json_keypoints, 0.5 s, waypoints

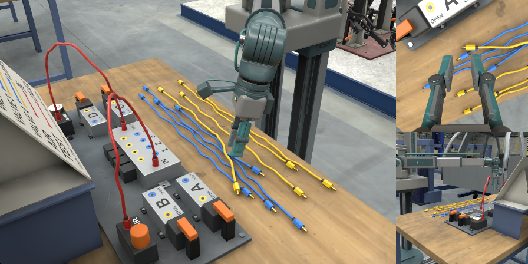R 635 596 148, 18 -8 -98, -46 -89 -1, 25. Camera 1053 1131 633, -43 -71 -55, -85 53 -3
{"arm": {"points": [613.4, 606.3, 265.7, 645.6, 615.9, 148.3, 625.0, 576.3, 147.9]}}

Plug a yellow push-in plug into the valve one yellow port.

{"arm": {"points": [632.0, 579.7, 245.9, 649.7, 595.6, 126.2, 609.5, 576.3, 126.0]}}
